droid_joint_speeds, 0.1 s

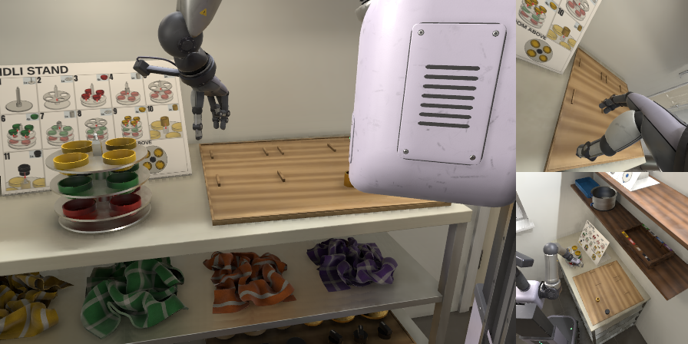R joints 150 0 -1 117 129 50 -46, 417 -262 172, -2 0 -100, -10 -100 0, 69, tips 13 -2 104, 20 80 105, 5 80 105, -8 34 55. Torso joints 796. Base. Camera 91 471 384, 28 -89 -35, -95 -30 0

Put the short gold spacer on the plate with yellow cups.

[0.00, 0.25, -0.62, 0.35, 0.20, -0.16, 0.49, 0.15, 0.000, 0.000, 0.000, 0.000, 0.000, 0.000, 0.000, 0.000, 0.000, 0.000, 0.000, 0.000, 0.002, 0.000, 0.000, 0.00]
